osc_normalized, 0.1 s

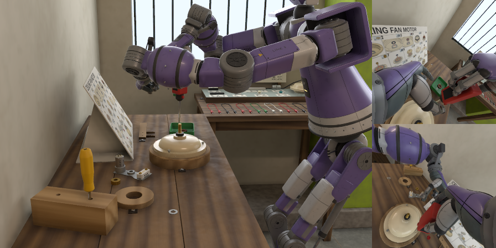R 492 -24 286, -3 7 -100, 87 49 0, 36, tips 16 14 124, 23 63 126, 6 66 124, -10 43 55. L 545 5 249, -75 -46 -48, -62 74 26, 48, tips 15 -4 124, 15 -90 125, 6 -43 75, -10 -40 67. Base. Camera 574 1307 509, -8 -95 -29, -100 8 1

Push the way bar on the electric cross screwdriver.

[0.000, 0.000, 0.000, 0.000, 0.000, 0.000, 0.57, 0.000, 0.000, 0.000, 0.000, 0.000, 0.000, 0.000, 0.000, 0.000, 0.000, 0.000, 0.000, 0.000, 0.000, 0.000, 0.000, 0.000, 0.000, -0.01, 0.000, 0.000, 0.000, 0.000, 0.000, 0.000, 0.000, 0.000, 0.000, 0.000, 0.000, 0.000, 0.000, 0.000, 0.000]
